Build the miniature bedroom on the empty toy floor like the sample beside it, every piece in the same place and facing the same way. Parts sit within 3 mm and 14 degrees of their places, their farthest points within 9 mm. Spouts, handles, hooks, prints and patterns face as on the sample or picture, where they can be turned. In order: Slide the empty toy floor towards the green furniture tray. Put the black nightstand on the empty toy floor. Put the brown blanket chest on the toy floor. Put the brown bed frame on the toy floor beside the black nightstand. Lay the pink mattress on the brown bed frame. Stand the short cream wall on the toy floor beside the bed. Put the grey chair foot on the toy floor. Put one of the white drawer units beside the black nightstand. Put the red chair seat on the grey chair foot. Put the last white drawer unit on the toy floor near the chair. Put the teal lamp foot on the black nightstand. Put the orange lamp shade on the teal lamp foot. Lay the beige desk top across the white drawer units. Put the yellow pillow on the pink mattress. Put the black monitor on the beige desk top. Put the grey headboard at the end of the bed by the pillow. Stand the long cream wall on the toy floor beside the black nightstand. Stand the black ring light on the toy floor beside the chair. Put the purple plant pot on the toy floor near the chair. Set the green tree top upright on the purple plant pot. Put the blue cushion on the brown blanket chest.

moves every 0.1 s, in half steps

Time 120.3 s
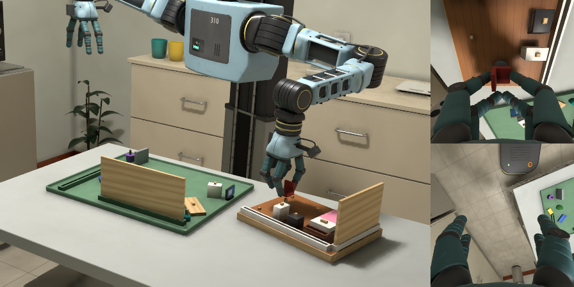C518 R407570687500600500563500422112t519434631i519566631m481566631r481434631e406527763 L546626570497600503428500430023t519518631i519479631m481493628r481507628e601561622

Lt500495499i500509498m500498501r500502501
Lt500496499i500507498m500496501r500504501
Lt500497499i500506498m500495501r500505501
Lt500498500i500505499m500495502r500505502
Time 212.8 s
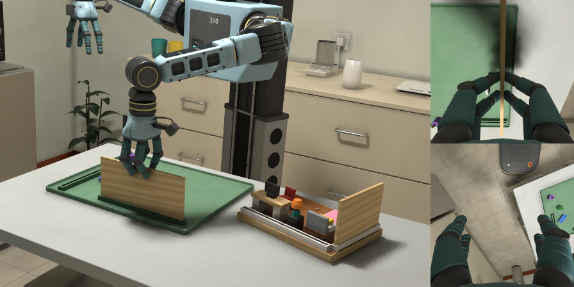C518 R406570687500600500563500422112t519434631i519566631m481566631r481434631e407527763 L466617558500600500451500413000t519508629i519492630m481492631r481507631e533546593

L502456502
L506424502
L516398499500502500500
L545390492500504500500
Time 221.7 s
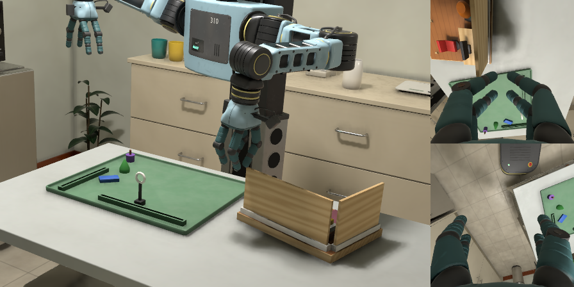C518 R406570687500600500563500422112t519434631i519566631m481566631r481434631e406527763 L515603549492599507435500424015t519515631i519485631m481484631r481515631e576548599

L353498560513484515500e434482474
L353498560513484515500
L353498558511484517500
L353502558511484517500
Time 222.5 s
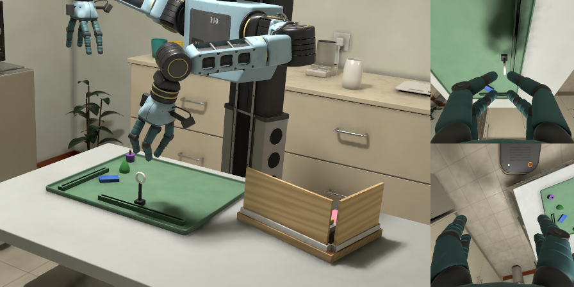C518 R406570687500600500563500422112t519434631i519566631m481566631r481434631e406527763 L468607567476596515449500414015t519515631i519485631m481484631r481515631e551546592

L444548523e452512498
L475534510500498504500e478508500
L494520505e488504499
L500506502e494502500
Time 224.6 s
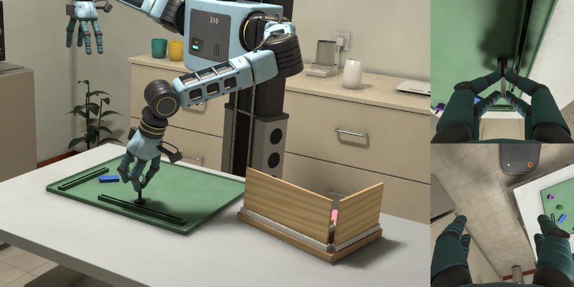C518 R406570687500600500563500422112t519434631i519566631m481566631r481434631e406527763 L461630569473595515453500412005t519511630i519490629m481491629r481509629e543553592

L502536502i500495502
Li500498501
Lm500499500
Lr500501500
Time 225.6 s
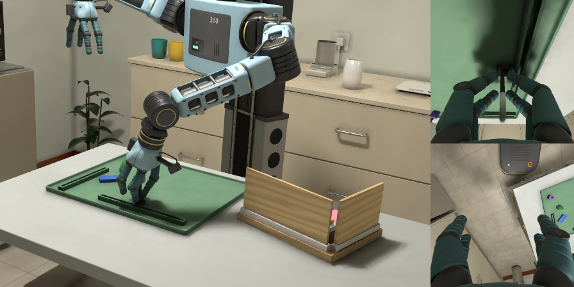C518 R406570687500600500563500422112t519434631i519566631m481566631r481434631e406527763 L461634570473595514453500412012t519515631i519486631m481486631r481514631e541555592

Lt500500501
hold
hold
Lt500495500i500505500m500505500r500494500
Lt500494500
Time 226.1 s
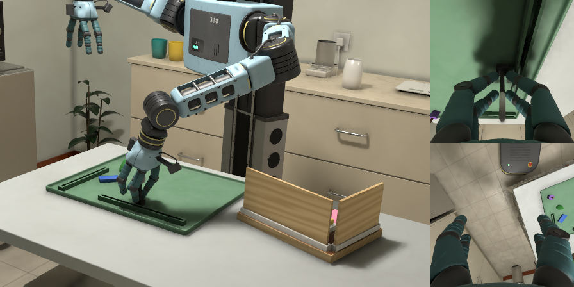C518 R406570687500600500563500422112t519434631i519566631m481566631r481434631e406527763 L461634570473595514453500412009t519513632i519488631m481488631r481512631e541555592

Lt500494500i500505500m500505500
Lt500494500i500505500m500505500r500494500
Lt500499500i500501500m500505500
Lt500498499i500502499m500503500r500498500
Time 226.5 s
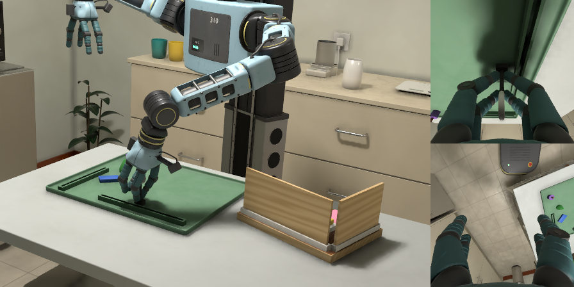C518 R406570687500600500563500422112t519434631i519566631m481566631r481434631e406527763 L461634570473595514453500412003t519509632i519490632m481493632r481507632e541555592

Lt500493497i500510496m500507497r500492496
Lt500488494i500517491m500514492r500485491
Lt500484492i500523488m500519488r500480488
hold
hold
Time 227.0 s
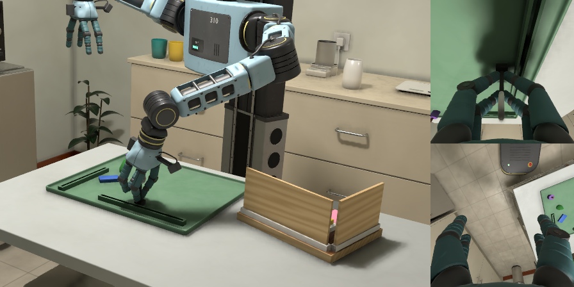C518 R406570687500600500563500422112t519434631i519566631m481566631r481434631e406527763 L461634570473595514453500412003t519508631i519490631m481494630r481505630e541555592

L502498502m500518490
L502494502
L504478502
L508458503t500489495i500517492m500512494r500488493
L532428503500502500500t500492497i500511495m500507497r500493496
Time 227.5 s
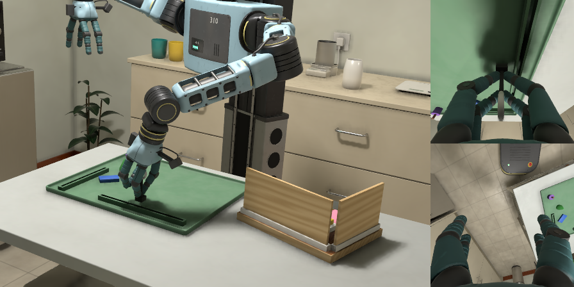C518 R406570687500600500563500422112t519434631i519566631m481566631r481434631e406527763 L461630570473595514453500412003t519508631i519490631m481494630r481505630e543554592

L562410501500504500500
L596406500500506500500i500512495m500508496r500491496
L620418500502508500500t500490496i500515494m500510495r500489495
L636434501502510500500t500489495i500517493m500512494r500487494
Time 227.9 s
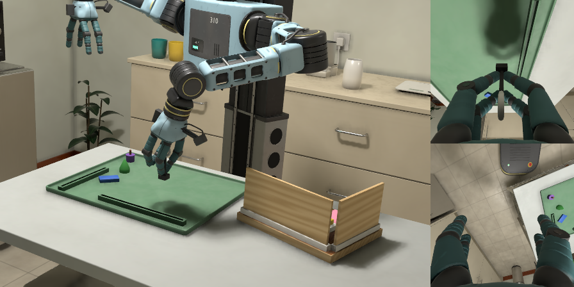C518 R406570687500600500563500422112t519434631i519566631m481566631r481434631e406527763 L474617569473595515451499413003t519508632i519490632m481494630r481505630e558549593

L644448500502512500500t500488494i500519491m500514493r500485492
L648462500500514498500t500486493i500521489m500516491r500483491
L650472500500516498500t500485492i500523488m500518490r500482490
L652482501502516498500
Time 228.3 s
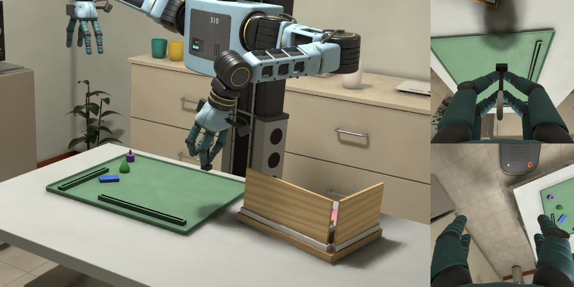C518 R407570687500600500563500422112t519434631i519566631m481566631r481434631e406527763 L502609569474595517444499417002t518508631i519490632m481494630r481505630e579550600

L654490501502516498500e589518566
L656498501502514498500e581522567
L654504501500514498500e573524568
L654510501500514498500e563522567
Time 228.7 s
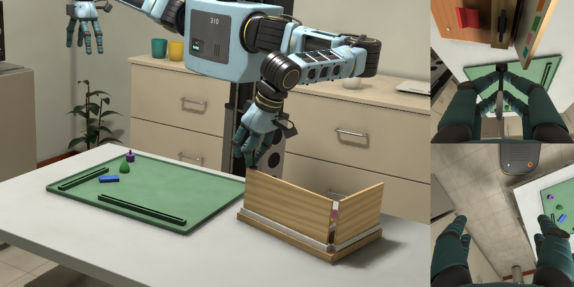C518 R407570687500600500563500422112t519434631i519566631m481566631r481434631e406528763 L528608569475595519437499422002t518508631i519490632m481494630r481505630e594553612

L652520503500514498500e555518567
L650532502502514498500e545518562
L646546502500512498500
L632564501500510498500
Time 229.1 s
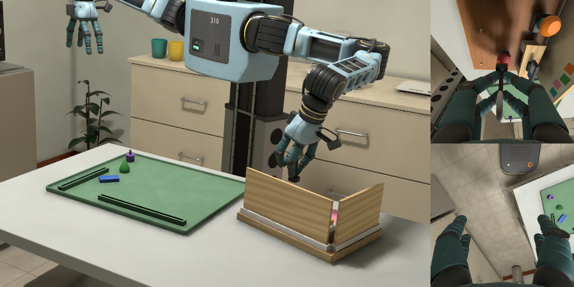C518 R407570687500600500563500422112t519434631i519566631m481566631r481434631e406527763 L550613569476595521432499427002t518508631i519490632m481494630r481505630e602556623

L614576501500508498500
L578572502500506498500
L546558502
L520536504
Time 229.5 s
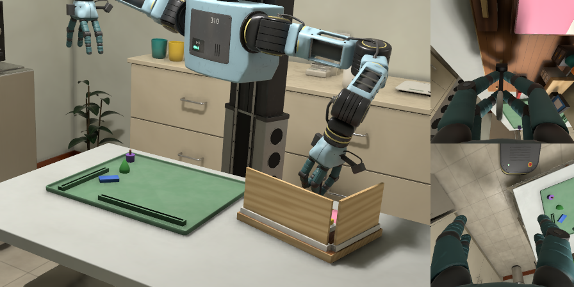C518 R407570687500600500563500422112t519434631i519566631m481566631r481434631e406527763 L566626569477595523429500430002t518508631i519490632m481494630r481505630e604557627

L508520503
Lt500487494i500520490m500515492r500485492
Lt500491496i500514494m500509496r500491496
Lt500493497i500512495m500507497r500493497
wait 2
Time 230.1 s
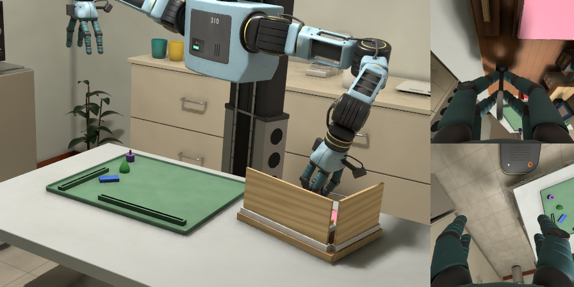C518 R407570687500600500563500422112t519434631i519566631m481566631r481434631e406527763 L567628569478595522429500430003t518508631i519490632m481494630r481505630e604557627

Lr500492496
hold
L498498504
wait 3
L500500502500502500500
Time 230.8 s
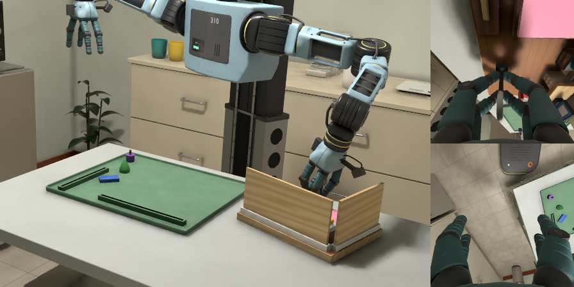C518 R407570687500600500563500422112t519434631i519566631m481566631r481434631e406527763 L566628569478595522429500430003t518508631i519490632m481494630r481505630e604557627

L498502502500502498500
L498504502
L498504502
L500506504
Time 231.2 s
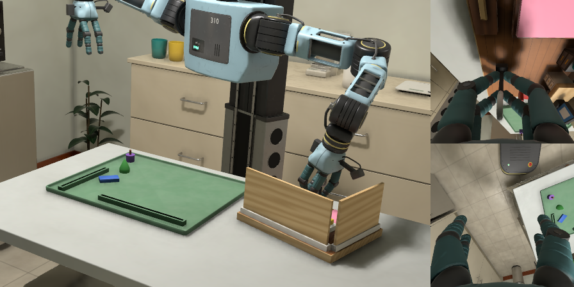C518 R407570687500600500563500422112t519434631i519566631m481566631r481434631e406527763 L566629569479595523428501430003t518508631i519490632m481494630r481505630e604557626

L500506504
L500508502
L500506502
L500506502
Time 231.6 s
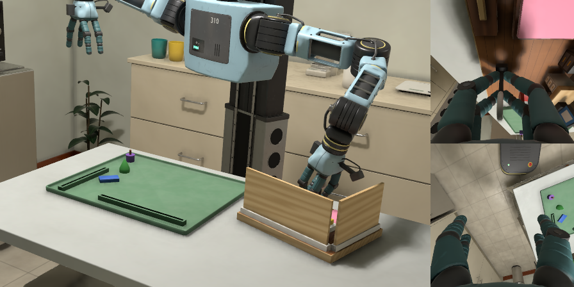C518 R407570687500600500563500422112t519434631i519566631m481566631r481434631e406527763 L566630569479595522428501430003t518508631i519490632m481494630r481505630e604557625

Lt500492496i500513494m500509496r500491496e500510502
Lt500490496i500515493m500511495r500489495
Lt500489495i500517492m500513494r500487493
Lt500487494i500519491m500515492r500485492
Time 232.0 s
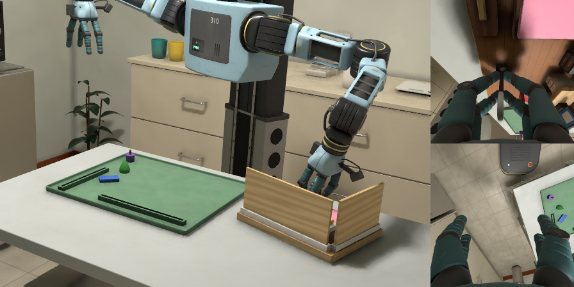C518 R407570687500600500563500422112t519434631i519566631m481566631r481434631e406527763 L566630569479595522428501430003t518508631i519490632m481494630r481505630e604558626

Lt500485493i500522489m500517491r500482490
L500508502i500523488m500518490
L502512502
L502512502r500482490
hold
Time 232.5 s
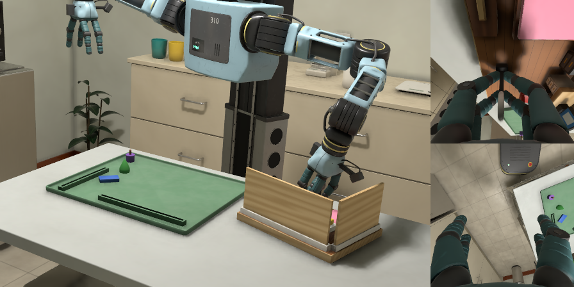C518 R406570688500600500563500422112t519434631i519566631m481566631r481434631e406527763 L566631569479595522428501430002t518509631i519490632m481494630r481505630e604558626

hold
hold
L500504502i500522488
L500500502t500490495i500516492m500512494r500488494
L500498502t500499498i500504497m500500498r500501498
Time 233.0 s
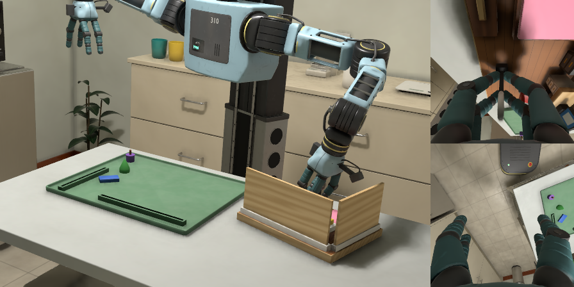C518 R406570687500600500563500422112t519434631i519566631m481566631r481434631e406527763 L566631569480595522428501430003t518508631i519490631m481494630r481505630e604558626

L502494502t500506500i500496500m500492501r500509501
L502476502t500507500i500495500m500491501r500510501
L500450502t500507500i500494500
L500410504t500503500i500497500
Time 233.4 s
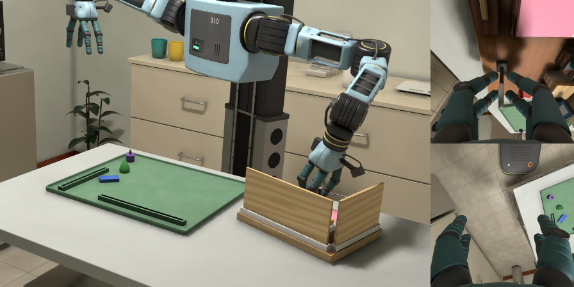C518 R407570687500600500563500422112t519434631i519566631m481566631r481434631e406527763 L566628569479595522428501430013t518515631i519486631m481486631r481514631e604557626

L498384504500502500500e507492511
L493382507500504500500t500499500e505492508
L481400514500510500500e500498500
L447430536500526498500e497498494
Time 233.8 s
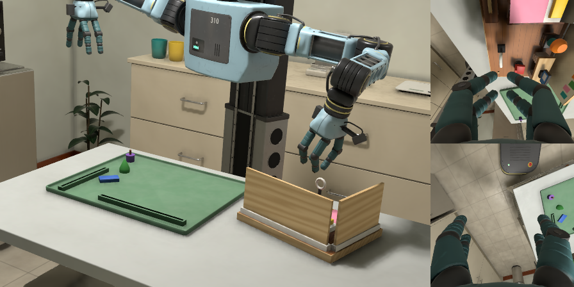C518 R407570687500600500563500422112t519434631i519566631m481566631r481434631e406527763 L564608570480595522426500433015t518515631i519484631m481485631r481515631e605556628

L411456557498546496500
L381478577494566496500
L367490585492578495500
L362496591492588497500e463490443
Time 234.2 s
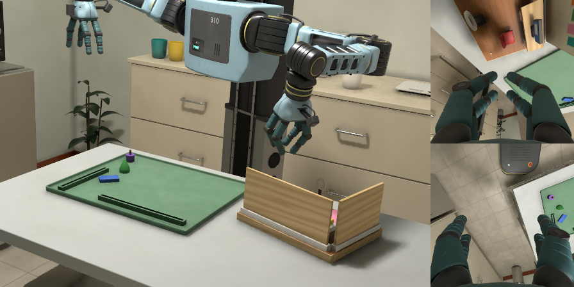C518 R407570687500600500563500422112t519434631i519566631m481566631r481434631e406527763 L545604582492597524407501464014t518515631i519484631m481485631r481515631e603554625

L360498591492594499500e450490430
L362500591490600501500e436488421
L362500591490606503500
L362500593490608505500
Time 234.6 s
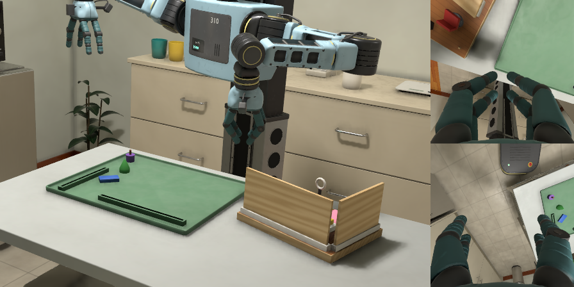C518 R407570687500600500563500422112t519434631i519566631m481566631r481434631e406527763 L522604596506598518403502523014t518515631i519484631m481485631r481515631e593552612

L362498593491610507500
L362500593491612509500
L362500593491612511500
L364506593493610511500e342476443
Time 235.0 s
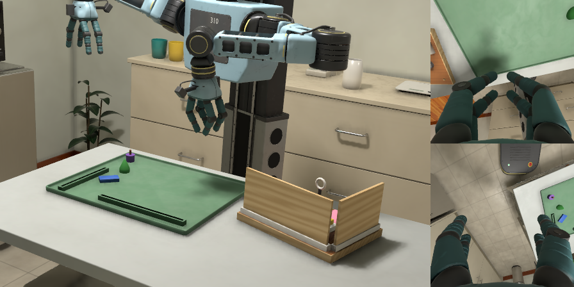C518 R406570687500600500563500422112t519434631i519566631m481566631r481434631e406527763 L498604611511599507436502577014t518515631i519484631m481485631r481515631e571548597

L364512593495606512500e333480460
L366520589497602512500e333484478
L366530589499598514500e336496497
L370544588501590514500e349506510
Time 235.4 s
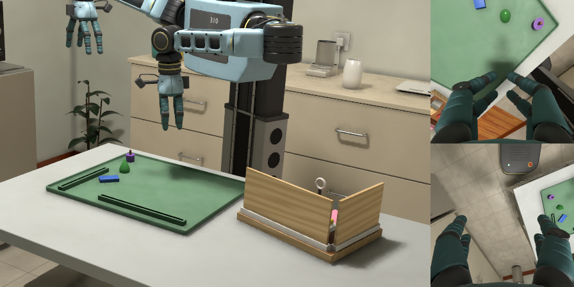C518 R406570687500600500563500422112t519434631i519566631m481566631r481434631e406527763 L475608626507600500490501600014t518515631i519484631m481485631r481515631e543545592

L375560584503582512500
L387578575503570510500
L405590562503556508500
L436584545501538508500
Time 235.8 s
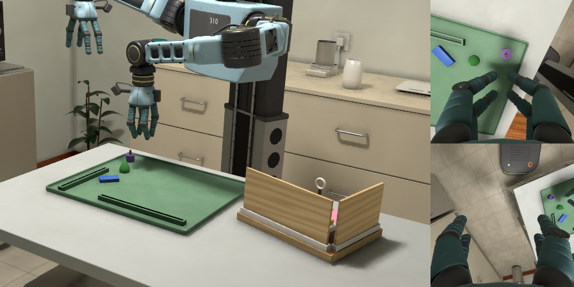C518 R406570687500600500563500422112t519434631i519566631m481566631r481434631e407527763 L456621638503600499529500596014t518515631i519484631m481485631r481515631e520550596

L466570525502524506500
L487544511
L498524504
L500510502
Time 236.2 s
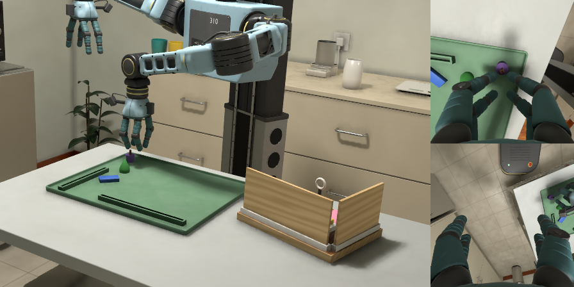C518 R406570687500600500563500422112t519434631i519566631m481566631r481434631e407527763 L453628640501600500536500593014t518515631i519484631m481485631r481515631e515555599

hold
hold
hold
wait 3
L504500498
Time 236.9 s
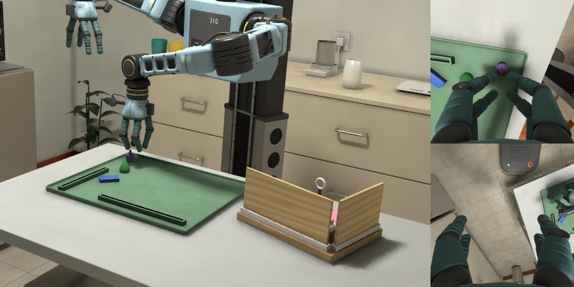C518 R406570687500600500563500422112t519434631i519566631m481566631r481434631e407527763 L453629640500600500536500593014t518515631i519484631m481485631r481515631e515555599

hold
hold
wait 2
L502506500t500510500i500490500m500490500r500510500
L502516498
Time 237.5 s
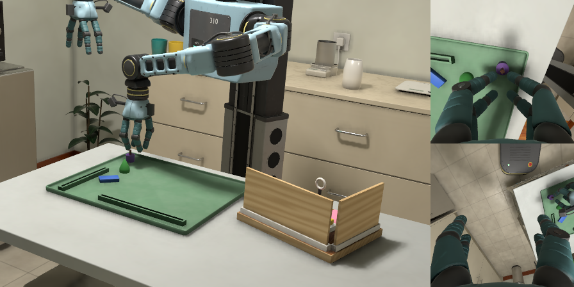C518 R406570687500600500563500422112t519434631i519566631m481566631r481434631e407527763 L453629639500600500536500593018t518517631i519483631m481483631r481517631e515555599

L502522498i500492500
L502526500
L502526500
L502526500
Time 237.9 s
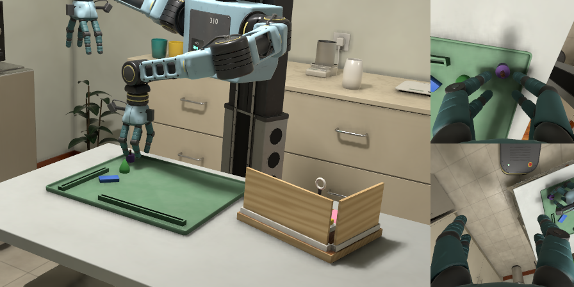C518 R406570687500600500563500422112t519434631i519566631m481566631r481434631e407527763 L453633639500600500536500593034t518525631i519475631m481475631r481525631e515557599

L502522500
L502520500
L502512500
hold
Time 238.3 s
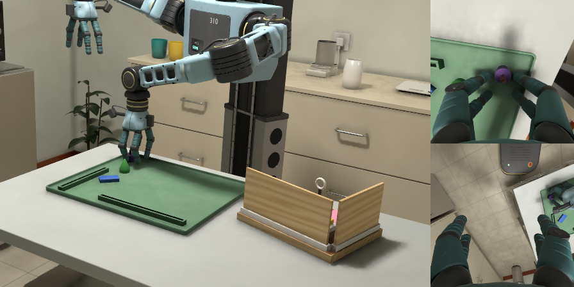C518 R406570687500600500563500422112t519434631i519566631m481566631r481434631e407527763 L453637639500600500536500593034t518525631i519475631m481475631r481525631e514559599

hold
hold
L502500502
L502500504
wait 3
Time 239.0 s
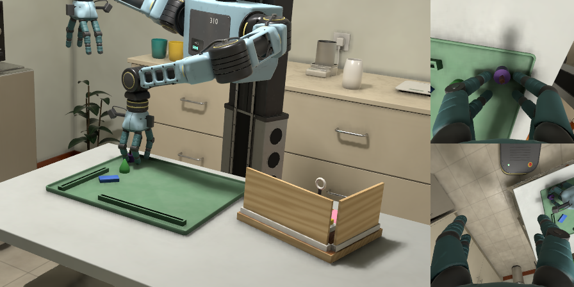C518 R406570687500600500563500422112t519434631i519566631m481566631r481434631e407527763 L453637640500600500536500593034t518525631i519475631m481475631r481525631e514559599

Lt500496500i500506500m500505500r500495500
hold
Lt500496500m500505500r500495500
Lt500496500i500505500m500505500r500494500
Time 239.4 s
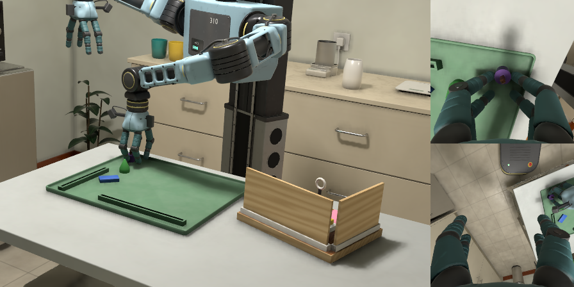C518 R406570687500600500563500422112t519434631i519566631m481566631r481434631e407527763 L453637640500600500536500593024t518521631i519480631m481480631r481521631e514559600

Lt500496500m500505500
Lt500501500i500501500m500501500r500499500
Lt500497499i500507497m500505498r500495498
Lt500494498i500513495m500509496r500490496
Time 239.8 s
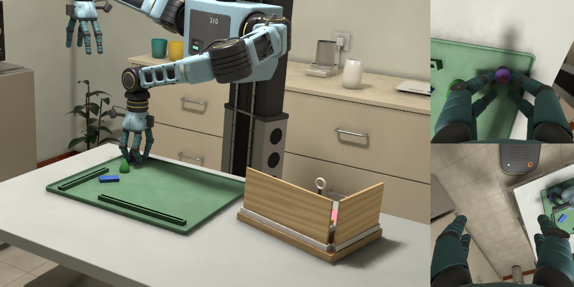C518 R406570687500600500563500422112t519434631i519566631m481566631r481434631e407527763 L453637640500600500536500593022t518520631i519482631m481484630r481516630e514559599

Lt500490497i500515494m500513495r500487495
L502498500
Lt500489496i500514495r500493497
L502496500t500490497r500496499
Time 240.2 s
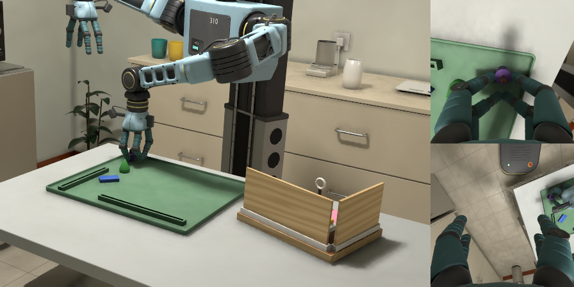C518 R406570687500600500563500422112t519434631i519566631m481566631r481434631e407527763 L453637640500600500536500593020t518519630i519483631m481493627r481506627e514559599

L502494500m500503499
L506478498i500515495
L515462493500498500500
L548446478500494502500
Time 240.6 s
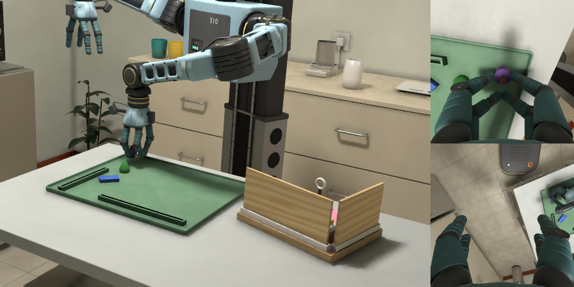C518 R406570687500600500563500422112t519434631i519566631m481566631r481434631e407528763 L454633639500600500536500593020t518518630i519483631m481493627r481506627e515558599

L584442459500490500500
L615454441500484500500
L632472433502482500500
L640488429500478498500e662488481
